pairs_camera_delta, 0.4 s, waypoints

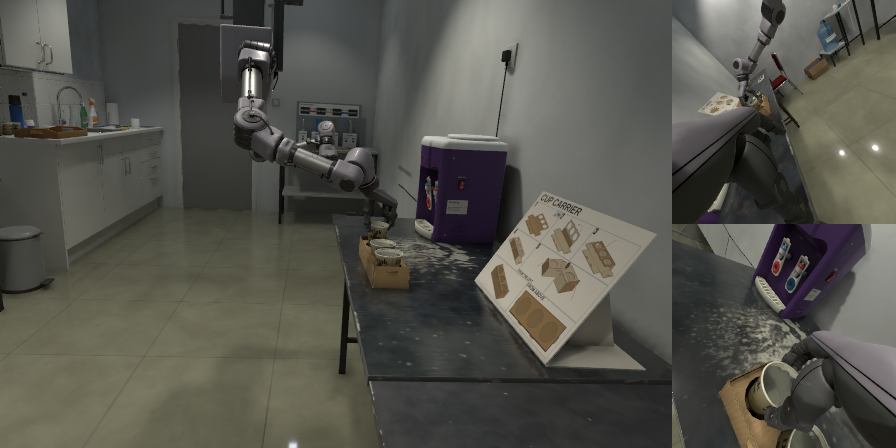R 128 8 1348, -5 97 25, 82 -10 56, 52, tips 15 13 124, 23 80 126, 5 79 125, -12 43 56, -28 40 52. L -55 -203 1859, -4 99 11, -9 -11 99, 71, tips 15 12 123, 26 -105 125, 5 -44 74, -11 -40 66, -27 -37 59. Base. Camera 1192, 5 -97 -25

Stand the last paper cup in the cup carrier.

R: position x=-2 y=+26 z=+6 rotation rx=+0.0 ry=+0.0 rz=+0.0 grip=-15 thumb thumb_x=+1 thumb_y=+9 thumb_z=-1 index index_x=+0 index_y=-5 index_z=-1 middle middle_x=+0 middle_y=-5 middle_z=-1 ring ring_x=+0 ring_y=+0 ring_z=+0 little little_x=+0 little_y=+0 little_z=-1 | L: position x=+0 y=+0 z=+0 grip=+1 thumb thumb_x=+0 thumb_y=+0 thumb_z=+0 index index_x=+0 index_y=+1 index_z=+0 middle middle_x=+0 middle_y=+0 middle_z=+0 ring ring_x=+0 ring_y=+0 ring_z=+0 little little_x=+0 little_y=+0 little_z=+0 | base forward=+0 left=+0 turn_left=+0.0
